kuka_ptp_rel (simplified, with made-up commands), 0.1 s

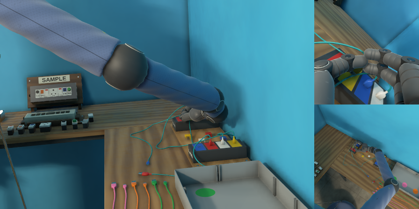R joints 57 22 -85 59 -22 50 93, 871 128 99, -6 99 -14, 79 13 60, 0, tips 0 -9 159, 15 4 160, -15 4 160. Torso joints 861. Base. Camera 340 -1481 537, 23 94 -24, 97 -25 -6

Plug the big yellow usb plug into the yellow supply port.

PTP_REL {A1 0.82, A2 0.30, A3 -0.72, A4 0.86, A5 -1.01, A6 -1.82, A7 0.33}
SET_thumb({thumb_x 0.0, thumb_y -0.7, thumb_z 1.0})
SET_index({index_x 0.0, index_y 0.0, index_z 1.0})
SET_middle({middle_x 0.0, middle_y 1.1, middle_z 1.1})
